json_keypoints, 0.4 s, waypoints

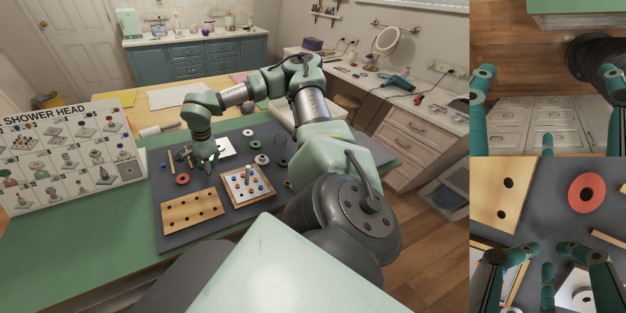R 421 -330 64, -1 0 -100, 81 -58 -1, 27, tips 0 -21 147, 18 11 147, -19 11 147. L 368 355 261, 0 0 -100, 0 -100 0, 142, tips 0 82 147, 71 -41 147, -71 -41 147. Base. Head -51 45. Camera 77 -63 552, 44 -55 -71, -77 -63 0
{"right": {"points": [422.3, -330.1, 183.8, 402.2, -316.7, 63.9, 440.2, -343.7, 63.6], "thumb": [0.0, -21.2, 146.7], "index": [18.2, 10.7, 146.9], "middle": [-18.7, 10.7, 146.7]}, "left": {"points": [368.1, 355.2, 380.9, 367.7, 274.0, 261.0, 367.9, 436.1, 260.8], "thumb": [0.0, 82.0, 146.6], "index": [71.1, -41.0, 146.5], "middle": [-71.1, -41.0, 146.5]}, "base": [0.0, 0.0, 0.000], "head": [-0.886, 0.786]}

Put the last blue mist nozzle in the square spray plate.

{"right": {"points": [524.5, -281.1, 186.7, 504.7, -267.5, 66.8, 543.5, -293.1, 66.5], "thumb": [0.0, -21.0, 146.7], "index": [18.3, 10.9, 146.8], "middle": [-18.8, 10.8, 146.7]}, "left": {"points": [366.8, 355.4, 381.1, 366.7, 274.1, 261.3, 366.8, 436.2, 261.0]}, "base": [-0.1, -0.1, 0.000]}
